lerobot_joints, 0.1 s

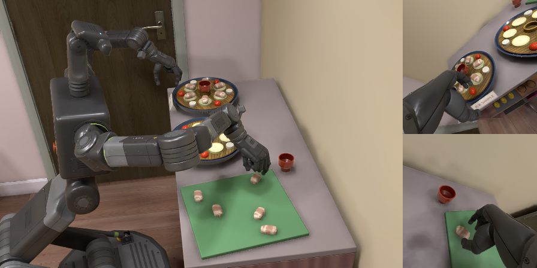R joints 128 47 -125 106 -110 80 -77, 546 -301 59, 0 0 -100, 72 -70 0, 23, tips 15 20 124, 15 74 125, 6 43 74, -10 40 66, -21 39 60. L joints 126 84 -98 132 84 -72 36, 402 295 118, -1 0 -100, -97 26 0, 62, tips 15 -8 124, 24 -85 126, 6 -86 126, -10 -40 66, -22 -39 60. Torso joints 199. Base. Camera 54 -1394 1063, 22 78 -58, 95 -31 -5
{"right_j1.pos": 128.4, "right_j2.pos": 47.2, "right_j3.pos": -124.6, "right_j4.pos": 106.0, "right_j5.pos": -110.4, "right_j6.pos": 80.2, "right_j7.pos": -77.0, "right_grip.pos": 24, "right_thumb_x.pos": 14.7, "right_thumb_y.pos": 19.9, "right_thumb_z.pos": 124.1, "right_index_x.pos": 15.3, "right_index_y.pos": 73.6, "right_index_z.pos": 125.0, "right_middle_x.pos": 5.8, "right_middle_y.pos": 43.2, "right_middle_z.pos": 74.1, "right_ring_x.pos": -9.8, "right_ring_y.pos": 40.4, "right_ring_z.pos": 66.1, "right_little_x.pos": -21.3, "right_little_y.pos": 39.0, "right_little_z.pos": 60.0, "left_j1.pos": 125.7, "left_j2.pos": 84.3, "left_j3.pos": -98.2, "left_j4.pos": 132.1, "left_j5.pos": 84.5, "left_j6.pos": -71.8, "left_j7.pos": 35.5, "left_grip.pos": 65, "left_thumb_x.pos": 15.2, "left_thumb_y.pos": -8.1, "left_thumb_z.pos": 124.4, "left_index_x.pos": 24.1, "left_index_y.pos": -85.0, "left_index_z.pos": 125.5, "left_middle_x.pos": 6.3, "left_middle_y.pos": -85.5, "left_middle_z.pos": 125.5, "left_ring_x.pos": -9.7, "left_ring_y.pos": -40.0, "left_ring_z.pos": 65.7, "left_little_x.pos": -21.6, "left_little_y.pos": -38.8, "left_little_z.pos": 59.5, "t1.pos": 199.1, "forward.pos": 0.0, "left.pos": 0.0, "turn_left.pos": 0.0}

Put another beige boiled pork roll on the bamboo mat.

{"right_j1.pos": 128.2, "right_j2.pos": 47.2, "right_j3.pos": -124.7, "right_j4.pos": 106.1, "right_j5.pos": -110.7, "right_j6.pos": 80.1, "right_j7.pos": -76.8, "right_grip.pos": 24, "right_thumb_x.pos": 14.9, "right_thumb_y.pos": 20.4, "right_thumb_z.pos": 124.4, "right_index_x.pos": 15.2, "right_index_y.pos": 73.5, "right_index_z.pos": 125.0, "right_middle_x.pos": 5.7, "right_middle_y.pos": 43.3, "right_middle_z.pos": 74.2, "right_ring_x.pos": -9.8, "right_ring_y.pos": 40.4, "right_ring_z.pos": 66.2, "right_little_x.pos": -20.6, "right_little_y.pos": 38.9, "right_little_z.pos": 59.7, "left_j1.pos": 125.7, "left_j2.pos": 84.3, "left_j3.pos": -98.2, "left_j4.pos": 132.1, "left_j5.pos": 84.5, "left_j6.pos": -71.8, "left_j7.pos": 35.5, "left_grip.pos": 65, "left_thumb_x.pos": 15.4, "left_thumb_y.pos": -7.3, "left_thumb_z.pos": 124.4, "left_index_x.pos": 24.0, "left_index_y.pos": -85.2, "left_index_z.pos": 125.5, "left_middle_x.pos": 6.3, "left_middle_y.pos": -85.7, "left_middle_z.pos": 125.6, "left_ring_x.pos": -9.7, "left_ring_y.pos": -40.1, "left_ring_z.pos": 65.8, "left_little_x.pos": -21.1, "left_little_y.pos": -39.1, "left_little_z.pos": 59.6, "t1.pos": 199.1, "forward.pos": 0.0, "left.pos": 0.0, "turn_left.pos": 0.0}
